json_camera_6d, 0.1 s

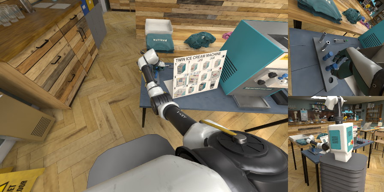R 106 -204 800, -3 55 84, 73 -56 39, 24, tips 15 28 125, 24 66 125, 7 67 125, -10 40 66, -21 39 59. Base. Head -20 52. Camera 1363, 3 -55 -84
{"arm": {"position": [0.106, -0.204, 0.800], "rotation": [-0.681, -0.623, 0.386, 0.732, -0.557, 0.392], "gripper": 0.024, "thumb": [0.015, 0.028, 0.125], "index": [0.024, 0.066, 0.125], "middle": [0.007, 0.067, 0.125], "ring": [-0.010, 0.040, 0.066], "little": [-0.021, 0.039, 0.059]}, "base": [0.000, 0.000, 0.000], "head": [-0.349, 0.902]}

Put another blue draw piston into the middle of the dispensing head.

{"arm": {"position": [0.106, -0.204, 0.800], "rotation": [-0.681, -0.623, 0.386, 0.732, -0.557, 0.392], "gripper": 0.015, "thumb": [0.015, 0.032, 0.125], "index": [0.024, 0.061, 0.125], "middle": [0.007, 0.062, 0.125], "ring": [-0.010, 0.040, 0.066], "little": [-0.021, 0.039, 0.060]}, "base": [0.000, 0.000, 0.000], "head": [-0.350, 0.902]}
